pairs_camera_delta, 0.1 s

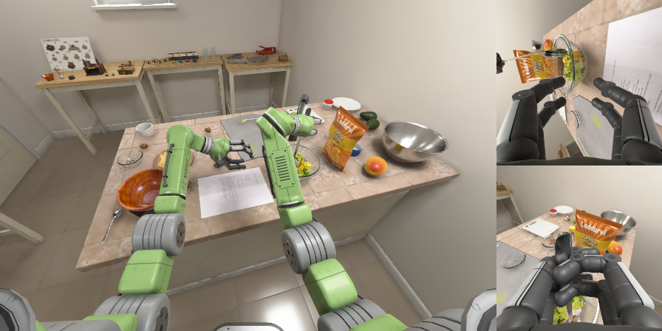R 232 -149 670, 67 -18 72, 72 41 -56, 0, tips 20 18 124, 18 -15 89, -18 -20 93, -18 11 119. L -10 -28 737, 83 25 50, -52 68 52, 42, tips 19 29 147, 18 -29 147, -18 -29 147, -18 29 147. Base. Head 0 45. Camera 650, 0 -71 -71

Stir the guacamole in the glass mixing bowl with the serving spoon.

R: position x=+0 y=+0 z=+0 rotation rx=+0.0 ry=-0.1 rz=+0.1 thumb thumb_x=+0 thumb_y=+11 thumb_z=-12 index index_x=+0 index_y=-7 index_z=+0 middle middle_x=+0 middle_y=-5 middle_z=+1 ring ring_x=+0 ring_y=+10 ring_z=-10 | L: position x=+0 y=+0 z=+0 grip=-1 thumb thumb_x=+0 thumb_y=-1 thumb_z=+0 index index_x=+0 index_y=+0 index_z=+0 middle middle_x=+0 middle_y=+0 middle_z=+0 ring ring_x=+0 ring_y=+0 ring_z=+0 | base forward=+0 left=+0 turn_left=+0.0
